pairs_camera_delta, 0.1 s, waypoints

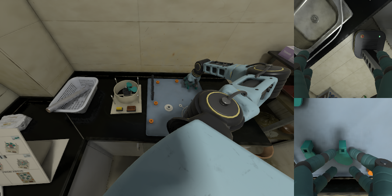R 334 -114 802, 0 37 93, -100 -2 1, 21, tips 18 -19 131, 19 19 131, -19 19 131, -19 -19 131. L -396 359 54, 0 63 78, 67 -58 46, 112, tips 19 66 131, 19 -66 131, -19 -66 131, -19 66 131. Base. Head -48 51. Camera 597, 0 -62 -78

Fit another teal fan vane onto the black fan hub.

R: position x=+0 y=+4 z=+5 rotation rx=+0.3 ry=+0.6 rz=+0.1 grip=+1 index index_x=+0 index_y=+0 index_z=+1 ring ring_x=+0 ring_y=+1 ring_z=+0 | L: position x=+0 y=+0 z=+0 | base forward=+0 left=+0 turn_left=+0.0 | head pan=+0.4 tilt=+0.0
